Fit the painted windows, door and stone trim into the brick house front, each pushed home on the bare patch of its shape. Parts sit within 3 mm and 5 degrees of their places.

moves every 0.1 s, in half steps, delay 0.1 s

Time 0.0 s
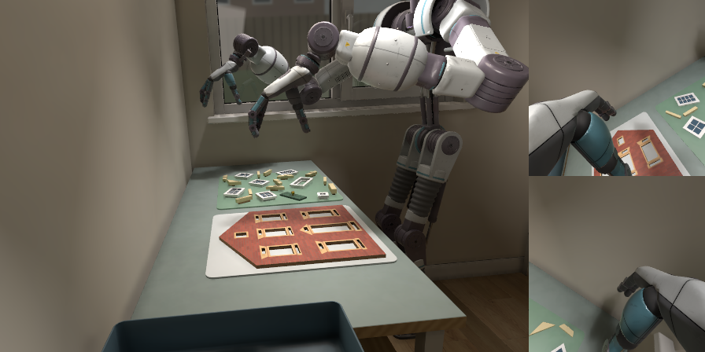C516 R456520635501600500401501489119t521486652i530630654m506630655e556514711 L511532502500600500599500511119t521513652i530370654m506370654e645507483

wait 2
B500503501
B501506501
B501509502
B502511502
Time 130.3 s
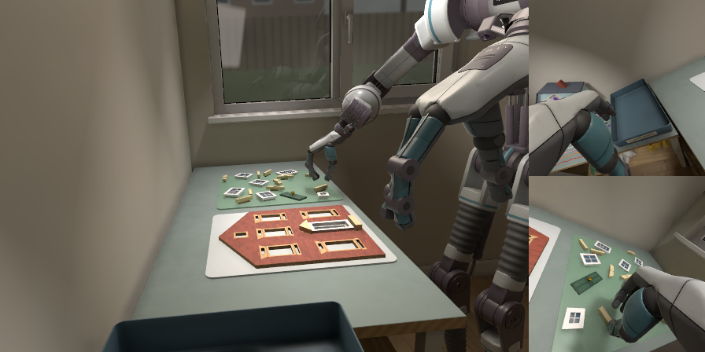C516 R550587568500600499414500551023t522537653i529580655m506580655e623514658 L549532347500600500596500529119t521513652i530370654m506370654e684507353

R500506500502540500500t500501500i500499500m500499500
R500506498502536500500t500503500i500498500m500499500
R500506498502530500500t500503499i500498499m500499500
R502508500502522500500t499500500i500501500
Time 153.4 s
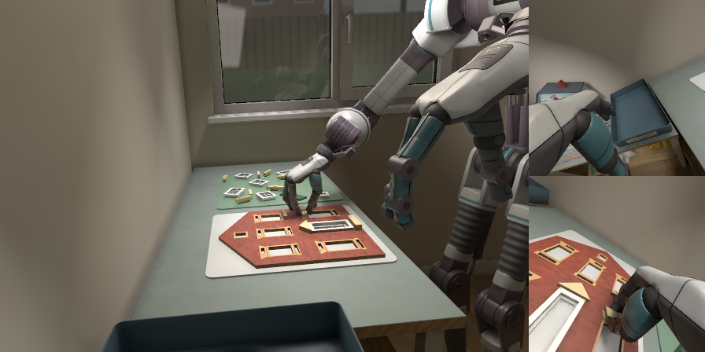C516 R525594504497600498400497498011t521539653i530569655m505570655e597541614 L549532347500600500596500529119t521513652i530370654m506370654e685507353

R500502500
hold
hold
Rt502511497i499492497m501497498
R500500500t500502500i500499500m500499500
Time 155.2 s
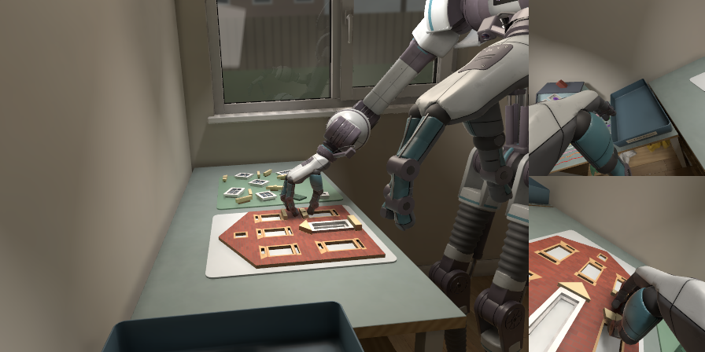C516 R525594503497600498400497498024t521536653i530580655m505580655e597541614 L549532347500600500596500529119t521513652i530370654m506370654e685507353

R502484500503500495500
R510482500505500493500
R524484499
R531492501
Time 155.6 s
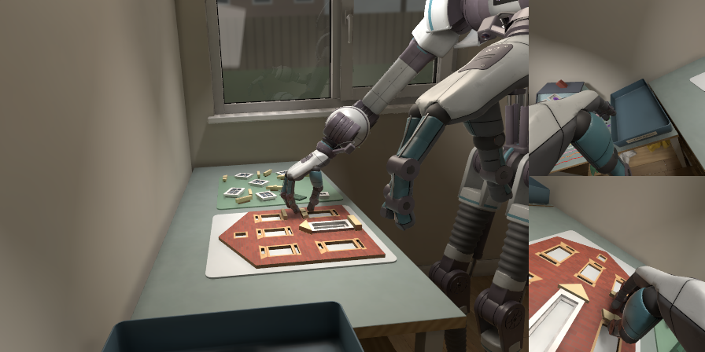C516 R526591503499600499400499498023t521536653i530579655m505580655e596541613 L549532347500600500596500529119t521513652i530370654m506370654e685507353

R527500500
R516508500
R506510501
R502510500
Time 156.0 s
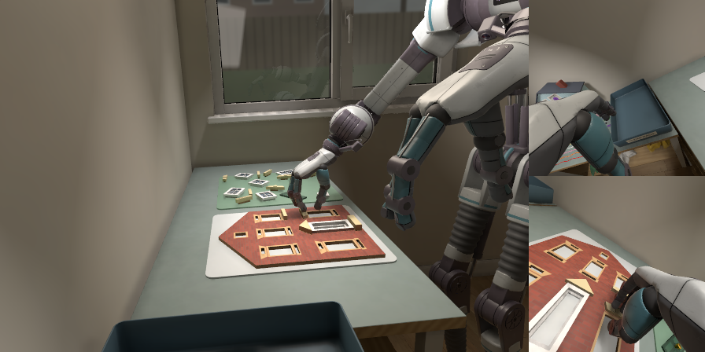C516 R531591504500600500400500498023t521536653i530579655m505580655e598542614 L549532347500600500596500529119t521513652i530370654m506370654e685507353

R500510500
R500504500
R498492500m501501501e490492502
R496484501
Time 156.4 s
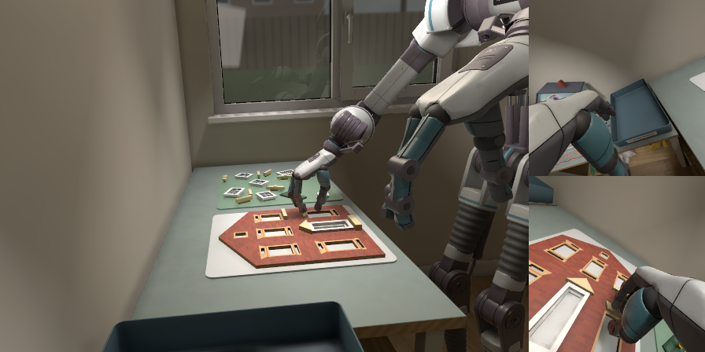C516 R531591504500600500400500498022t521536653i530579655m505579654e598542614 L549532347500600500596500529119t521513652i530370654m506370654e685507353

R496486499
hold
hold
hold
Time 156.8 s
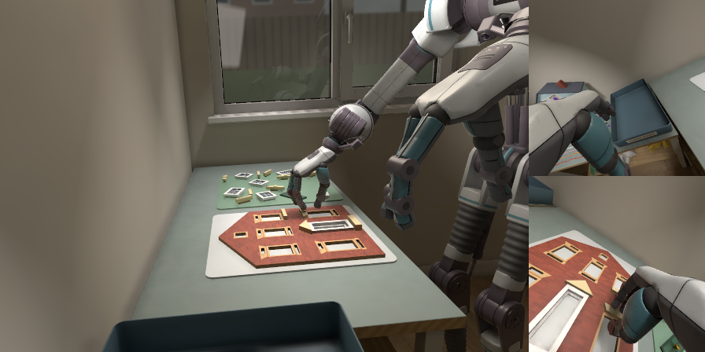C516 R531589504500600500400500498023t521536653i530579655m506580655e597541614 L549532347500600500596500529119t521513652i530370654m506370654e685507353

R496492511
R495486524500502500500t500501500i500499500m499498500
R488488548500506500500t500503500i500498500
R485498569500508500500t501507499i500495499m500497499
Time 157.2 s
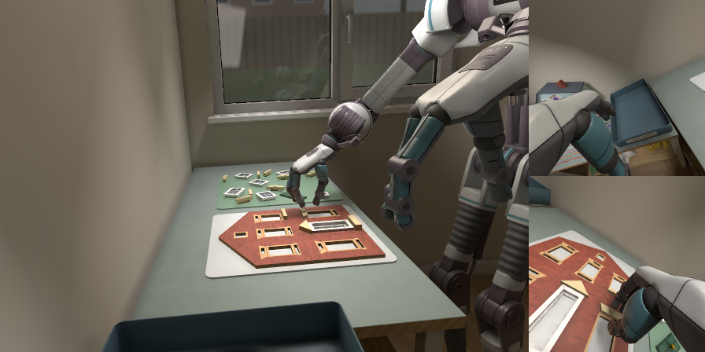C516 R530587507500600500400500499022t521537653i530579655m506579655e597540616 L549532347500600500596500529119t521513652i530370654m506370654e685507353

R479502591500510500500t500501500i500499500m500499500e517464568
R476498604500512500500i500501500e518456574
R475498608500514500500m500501500e521452575
R475500608500514500500
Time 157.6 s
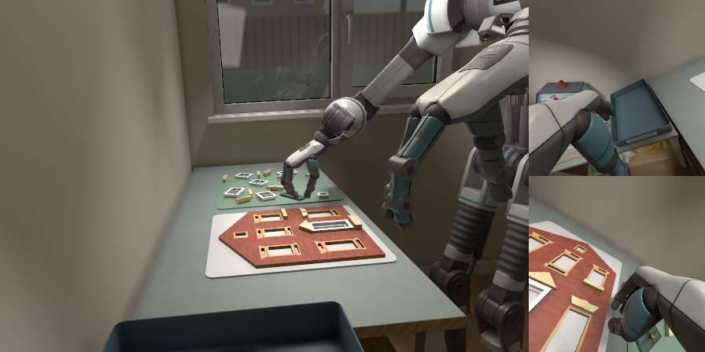C516 R525587525500600500400500506018t522539653i530577654m506578655e600533628 L549532347500600500596500529119t521513652i530370654m506370654e685507353

R475500608500512500500
R475500608500512500500
R475500608500514500500e520444561
R475500608500514500500e519440557
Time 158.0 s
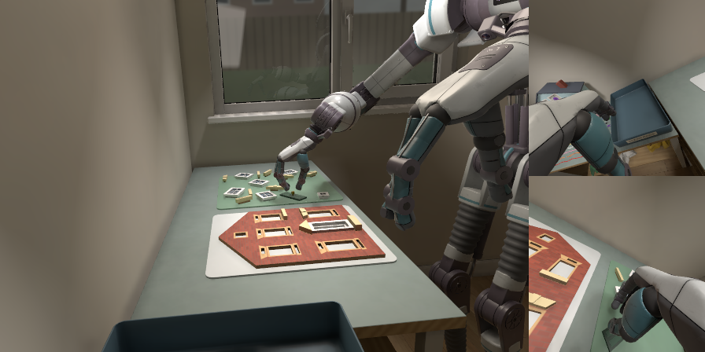C516 R520587547500600499401500516019t522538653i530578654m506578654e606523642 L549532347500600500596500529119t521513652i530370654m506370654e685507353

R475500608500512500500e520440555
R474498606500512500500e520440551
R477502608502514500500e516442546
R474500606502514500500e515440542
